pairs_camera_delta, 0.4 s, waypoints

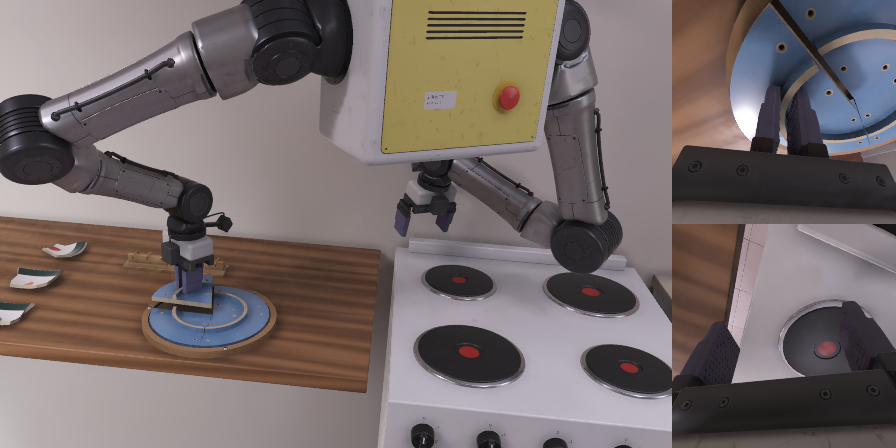R 186 3 1488, -16 83 54, 91 -9 41, 94. L -282 114 1320, -5 92 38, 70 30 -64, 11. Base. Camera 678, 5 -92 -38

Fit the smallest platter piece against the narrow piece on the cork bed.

R: position x=+0 y=+0 z=+0 | L: position x=+0 y=+6 z=+2 rotation rx=+0.0 ry=-0.1 rz=-0.1 grip=-11 | base forward=+0 left=+0 turn_left=+0.0
